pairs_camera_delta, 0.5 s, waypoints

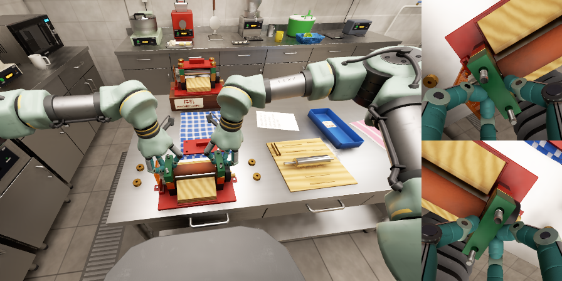R 37 66 557, -10 72 69, 99 0 15, 17, tips 0 -24 146, 8 10 141, -7 10 141. L -144 81 541, 10 70 71, 99 -15 1, 17, tips 0 24 146, 6 -10 141, -7 -10 141. Base. Head -7 45. Camera 570, 0 -71 -71

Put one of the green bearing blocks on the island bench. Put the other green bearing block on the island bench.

R: position x=+16 y=-68 z=-42 rotation rx=+0.2 ry=-0.1 rz=+0.1 grip=-15 thumb thumb_x=+0 thumb_y=+22 thumb_z=-11 index index_x=-2 index_y=-15 index_z=-4 middle middle_x=+2 middle_y=-16 middle_z=-4 | L: position x=-11 y=-70 z=-41 rotation rx=+0.2 ry=+0.1 rz=-0.1 grip=-15 thumb thumb_x=+0 thumb_y=-21 thumb_z=-9 index index_x=-10 index_y=+13 index_z=-7 middle middle_x=+10 middle_y=+12 middle_z=-7 | base forward=+0 left=+0 turn_left=+0.0
